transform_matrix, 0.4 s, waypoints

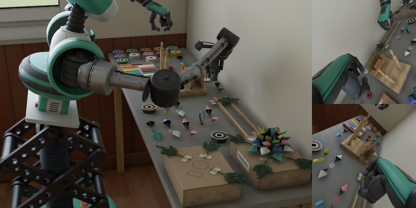R 595 -73 145, 0 0 -100, -1 100 0, 7, tips 17 31 106, 18 63 108, 6 44 74, -10 40 66, -21 39 60. L 479 263 254, 9 -4 -99, -86 50 -10, 6, tips 17 -32 107, 18 -62 108, 6 -43 74, -10 -40 66, -21 -39 60. Base. Camera 32 -1582 774, 20 89 -42, 98 -22 0
right matrix: -1.000 -0.009 -0.002 0.595 -0.009 1.000 -0.001 -0.073 0.002 -0.001 -1.000 0.145; gripper: 0.007; thumb: 0.017 0.031 0.106; index: 0.018 0.063 0.108; middle: 0.006 0.044 0.074; ring: -0.010 0.040 0.066; little: -0.021 0.039 0.060
left matrix: -0.499 -0.862 0.090 0.479 -0.866 0.497 -0.043 0.263 -0.008 -0.100 -0.995 0.254; gripper: 0.006; thumb: 0.017 -0.032 0.107; index: 0.018 -0.062 0.108; middle: 0.006 -0.043 0.074; ring: -0.010 -0.040 0.066; little: -0.021 -0.039 0.060
base: 0.000 0.000 0.000

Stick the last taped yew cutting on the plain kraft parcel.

right matrix: -1.000 -0.015 -0.002 0.594 -0.015 1.000 0.002 -0.075 0.002 0.003 -1.000 0.146; index: 0.017 0.063 0.108; middle: 0.006 0.044 0.073; ring: -0.011 0.040 0.066; little: -0.021 0.039 0.061
left matrix: -0.499 -0.862 0.091 0.479 -0.866 0.498 -0.039 0.260 -0.011 -0.098 -0.995 0.255; gripper: 0.005; thumb: 0.017 -0.032 0.106; middle: 0.006 -0.044 0.074; ring: -0.010 -0.041 0.066; little: -0.021 -0.039 0.059
base: 0.001 0.009 0.009
